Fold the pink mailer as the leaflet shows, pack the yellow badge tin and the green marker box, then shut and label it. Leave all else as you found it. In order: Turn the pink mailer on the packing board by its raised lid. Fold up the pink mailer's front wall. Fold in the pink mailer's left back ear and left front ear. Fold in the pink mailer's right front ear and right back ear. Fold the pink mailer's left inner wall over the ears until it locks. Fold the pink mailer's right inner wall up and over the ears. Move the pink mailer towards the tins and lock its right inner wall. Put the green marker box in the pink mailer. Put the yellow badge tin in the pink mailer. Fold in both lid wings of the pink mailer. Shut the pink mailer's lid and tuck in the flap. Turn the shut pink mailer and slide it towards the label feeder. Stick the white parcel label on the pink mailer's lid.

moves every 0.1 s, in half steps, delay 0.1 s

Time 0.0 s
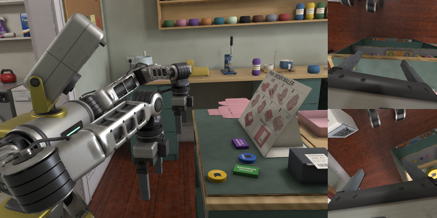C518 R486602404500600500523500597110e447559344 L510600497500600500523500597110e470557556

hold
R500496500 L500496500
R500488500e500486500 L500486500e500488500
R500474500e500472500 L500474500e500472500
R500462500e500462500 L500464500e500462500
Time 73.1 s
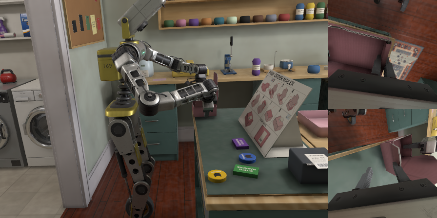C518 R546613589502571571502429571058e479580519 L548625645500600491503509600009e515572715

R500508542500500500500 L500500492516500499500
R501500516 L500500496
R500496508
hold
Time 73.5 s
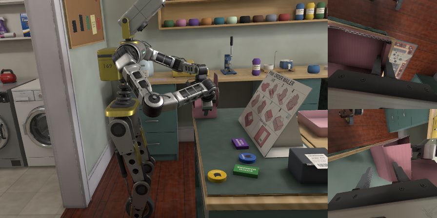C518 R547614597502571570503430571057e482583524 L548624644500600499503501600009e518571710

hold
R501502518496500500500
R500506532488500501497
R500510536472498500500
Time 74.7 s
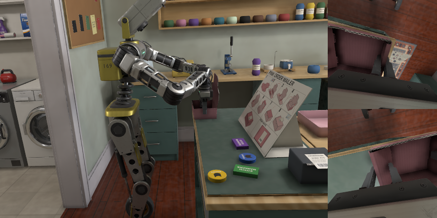C518 R547622604500600503503497600032e505577543 L548625643500600500503500600009e519571709

R500524494498500500496
R500516494
R498508496500500502490
R500502496500500502486
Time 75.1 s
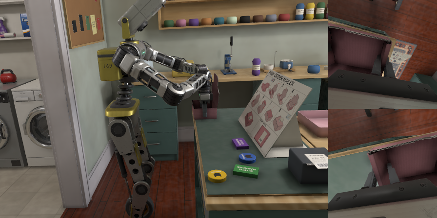C518 R547625603500600500503500600026e505578544 L548625643500600500503500600009e519571709

R500500494500500500490
R498500492498500500490
R500500492498500502490
R500498492498500502490
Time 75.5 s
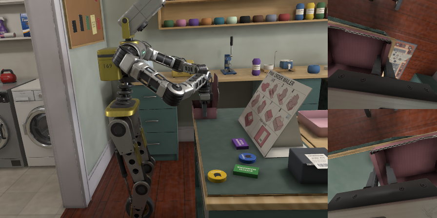C518 R547625602500600501503499600020e505578543 L548625643500600500503500600009e519571709

R500498492496500500491
R500498496496500500492
R500498498498500500494
R500498500500500500495
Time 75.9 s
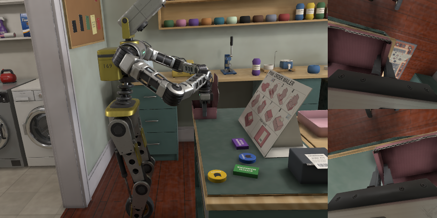C518 R547625601500600500503500600009e505578542 L548625643500600500503500600009e519571709

hold
R500496500 L500498500
R500480500 L500482500
R500462500 L500464500
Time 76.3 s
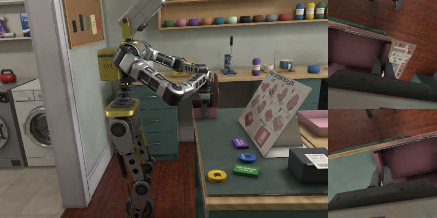C518 R546624601500600500503500600009e505578542 L548624643500600500503500600009e519571709

R500456500 L500456500
R500460500 L500460502
R500476500 L500476500
R500490500 L500490500
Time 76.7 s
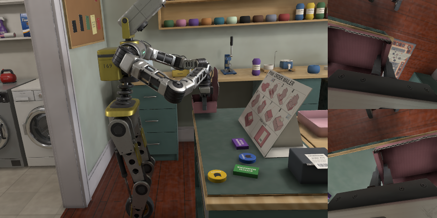C518 R547615601500600500503500600009e507575542 L548615643500600500503500600009e520568710

hold
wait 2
B500500499
B500500494
B500500487
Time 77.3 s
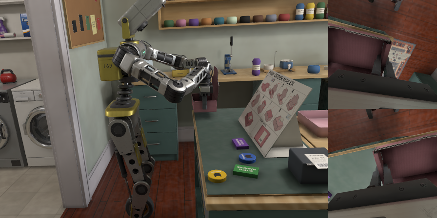C518 R547615601500600500503500600009e507575542 L548614643500600500503500600009e520567709

B500500480
B500500474
B500500468
B500500462
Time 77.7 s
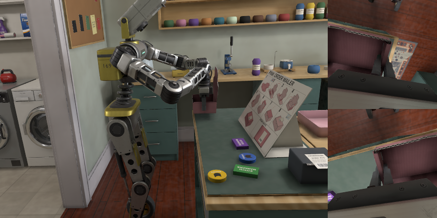C518 R545615595500600500509500600009e502575538 L548614637500600500509500600009e525567705

R500498498 L502500498 B500500456
B500500450
L500500500500500500500 B500500444
R498500500 B500500440
